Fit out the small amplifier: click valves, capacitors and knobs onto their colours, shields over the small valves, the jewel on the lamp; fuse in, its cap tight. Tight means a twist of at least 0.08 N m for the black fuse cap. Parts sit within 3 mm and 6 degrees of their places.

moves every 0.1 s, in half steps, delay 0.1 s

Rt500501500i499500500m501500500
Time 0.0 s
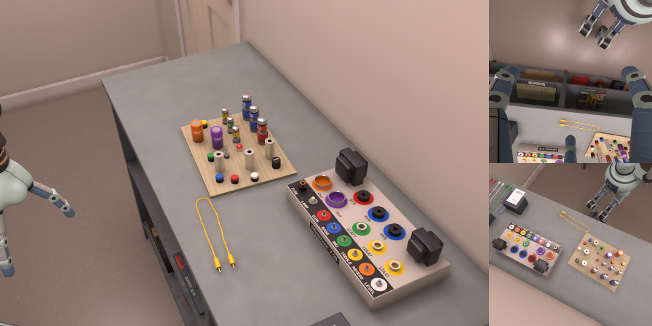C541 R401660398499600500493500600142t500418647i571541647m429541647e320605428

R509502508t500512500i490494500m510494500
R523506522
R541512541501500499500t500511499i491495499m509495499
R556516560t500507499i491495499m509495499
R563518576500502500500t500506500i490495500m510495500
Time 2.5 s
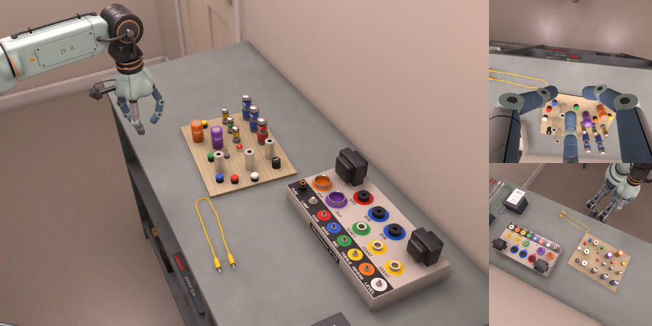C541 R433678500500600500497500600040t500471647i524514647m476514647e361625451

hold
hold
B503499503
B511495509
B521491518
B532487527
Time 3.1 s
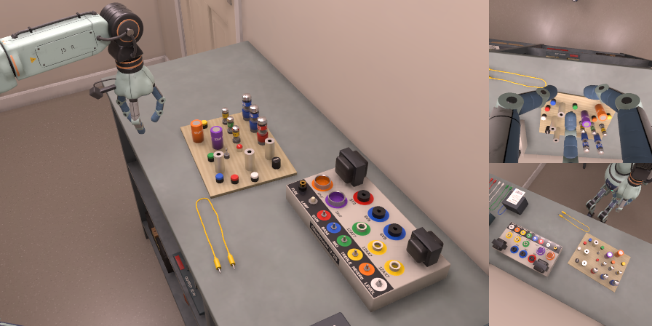C541 R433678501501600500496500600042t500471647i525515646m475515647e362625451

B542484535
B550481541
B555478546
B559477549
B561477552
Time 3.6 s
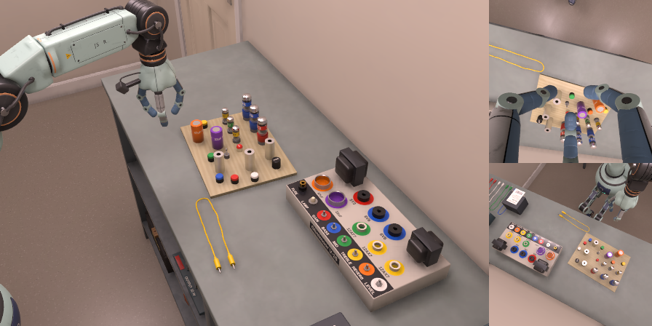C541 R448678510500600500480500598042t500471647i525515646m475515647e388625450

B562477552
B560477550
B556478546
B549481542
B541484535
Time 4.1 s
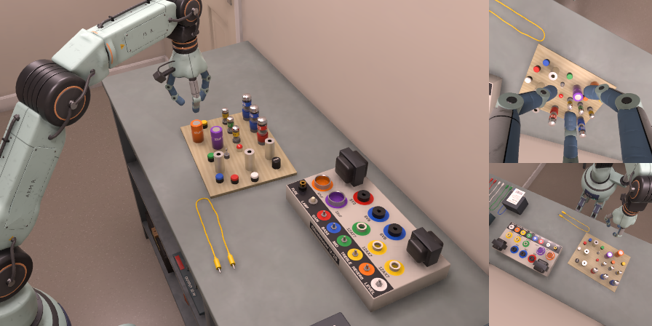C541 R464678523500600500463500593042t500471647i525515646m475515647e415625453

B533487528
B523491519
B512495511
hold
hold
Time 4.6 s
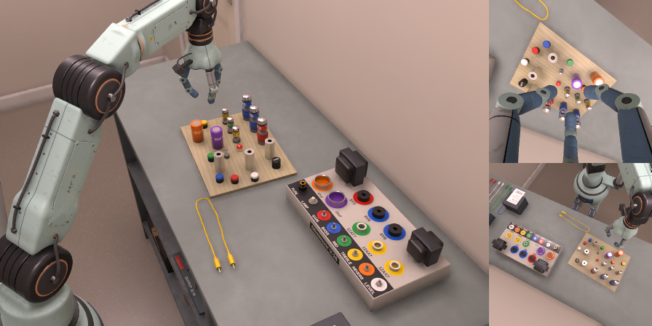C541 R469678531500600500455500589042t500471647i525515646m475515647e424625456

hold
hold
hold
hold
hold
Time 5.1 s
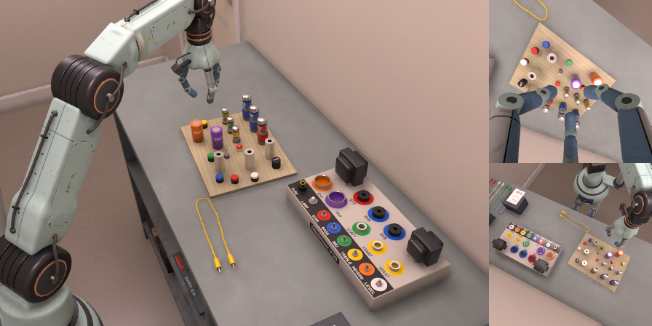C541 R468678530500600500455500590042t500471647i525515646m475515647e423625456

R500496500
R500488500e500488500
R500474500e497474500
R500462500e497462500
R500454500e499460501
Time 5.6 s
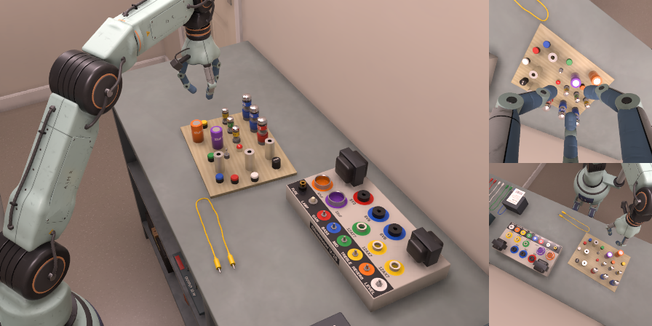C541 R468674530500600500455500590042t500471647i525515646m475515647e423622456

R501448501e500460503
R501448501e500458503
R500452500e500456500
R500454500e499456499
R501456499e500456500
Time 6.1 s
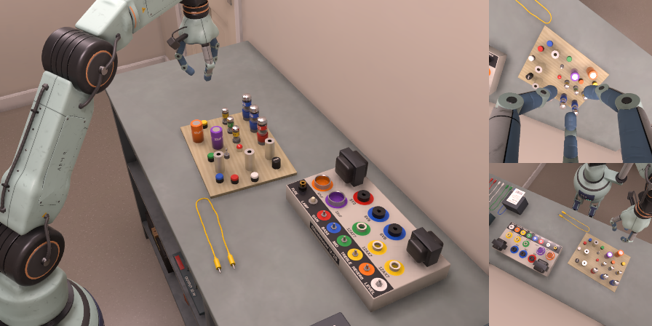C541 R468659530500600500455500590042t500471647i525515646m475515647e423608457

R503458500e500454500
R501456501e499450499
R501454501e499446499
R500454500501500499500e499444499
R500458500e499446496
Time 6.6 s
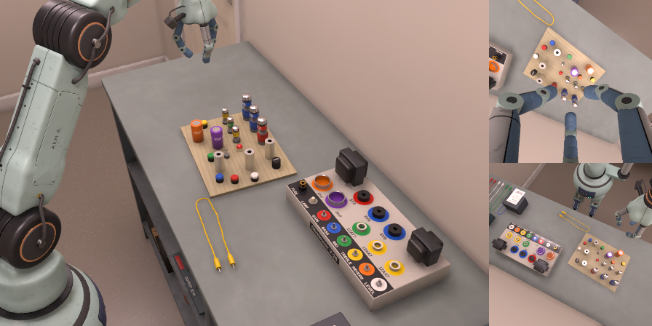C541 R469647531501600501455500590042t500471647i525515646m475515647e423595456

R500462500500500500500e499448499
R500464500e500444500
R500476500e500440497
R500490500e500460497
R499500499499500501500e500484500
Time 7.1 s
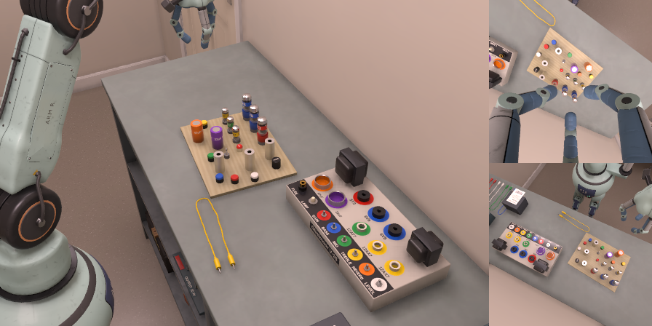C541 R469639530501600501455500590042t500471647i525515646m475515647e423583456

hold
hold
hold
hold
R513508513503506497500
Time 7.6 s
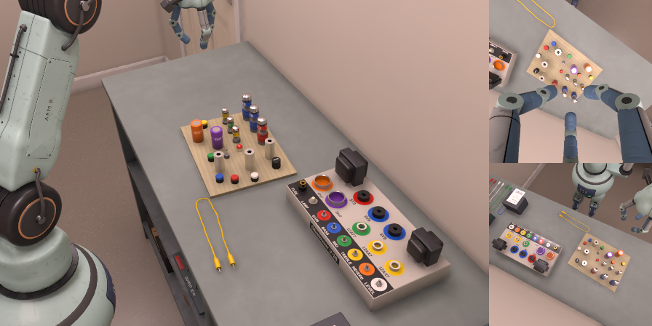C541 R468639530500600500455500590042t500471647i525515646m475515647e423581456

R520522523507512496500
R531544534508518494500
R540564539508520494500
R544576544508522491500
R544580544510526490500
